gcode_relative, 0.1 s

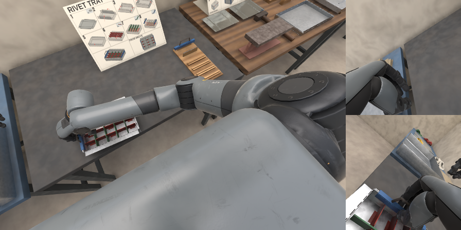R 458 216 850, 8 3 -100, 10 99 4, 4, tips 16 37 123, 24 57 124, 6 57 124, -13 42 57. L 596 414 950, 0 0 -100, -96 -28 0, 12, tips 16 -32 123, 25 -61 125, 6 -61 125, -13 -40 67. Base. Camera 101 -31 1457, 36 -21 -91, -50 -87 0

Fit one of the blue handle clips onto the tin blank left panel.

T1 G91 G1 X0.3 Y0.3 Z1.2 A-0.2 B0.0 C0.0 S0.0
T1 M100 (thumb) -3.8 -18.1 12.0
T1 M100 (index) 1.5 9.8 5.3
T1 M100 (middle) 0.0 9.1 5.9
